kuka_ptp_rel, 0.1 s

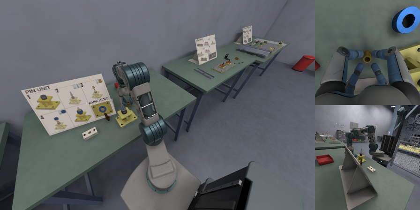R joints 31 -17 19 98 0 62 -120, 580 -182 39, 0 0 -100, -27 96 0, 38, tips 0 -28 157, 29 0 157, 0 29 157, -29 0 157. Torso joints 515. Base. Camera -5 104 628, 47 -51 -72, -74 -68 0

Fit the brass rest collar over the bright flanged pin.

PTP_REL {A1 0.03, A2 -0.06, A3 0.29, A4 0.50, A5 0.00, A6 -0.80, A7 0.03}
GRIP(16.6)
SET_thumb({thumb_x 0.0, thumb_y 3.0, thumb_z 0.0})
SET_index({index_x -3.4, index_y 0.0, index_z 0.0})
SET_middle({middle_x 0.0, middle_y -3.4, middle_z 0.0})
SET_ring({ring_x 3.4, ring_y 0.0, ring_z 0.0})
